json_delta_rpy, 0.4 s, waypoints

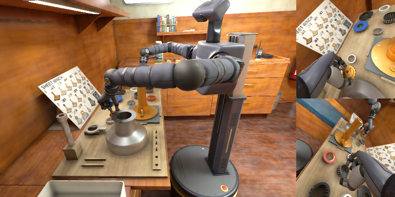R 431 -235 133, 0 0 -100, 27 96 0, 11, tips 18 28 107, 18 65 108, 6 43 74, -10 40 66, -22 40 58. L 605 182 124, -14 1 -99, -72 69 11, 24, tips 15 -19 124, 15 -71 125, 6 -45 63, -10 -42 56, -22 -42 51. Base. Camera 454 867 510, -4 -90 -43, -100 6 -4

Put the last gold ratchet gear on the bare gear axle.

{"right": {"position": {"x": 0.4, "y": -0.7, "z": 1.7}, "rotation": {"roll": -0.2, "pitch": 0.0, "yaw": 0.0}, "thumb": {"thumb_x": 0.0, "thumb_y": -0.3, "thumb_z": 0.7}, "index": {"index_x": 0.0, "index_y": -0.1, "index_z": -0.1}, "middle": {"middle_x": 0.0, "middle_y": 0.1, "middle_z": 0.2}, "ring": {"ring_x": 0.0, "ring_y": 0.0, "ring_z": 0.5}, "little": {"little_x": 0.7, "little_y": -0.5, "little_z": 1.1}}, "left": {"position": {"x": -122.9, "y": -63.3, "z": -4.4}, "rotation": {"roll": -2.7, "pitch": -3.9, "yaw": 14.9}, "grip": 0.09, "thumb": {"thumb_x": 1.0, "thumb_y": -12.5, "thumb_z": -2.3}, "index": {"index_x": 1.7, "index_y": 12.5, "index_z": -2.6}, "middle": {"middle_x": 0.1, "middle_y": 0.8, "middle_z": 0.6}, "ring": {"ring_x": -0.1, "ring_y": -0.1, "ring_z": -0.1}, "little": {"little_x": 0.4, "little_y": 0.4, "little_z": 0.2}}}
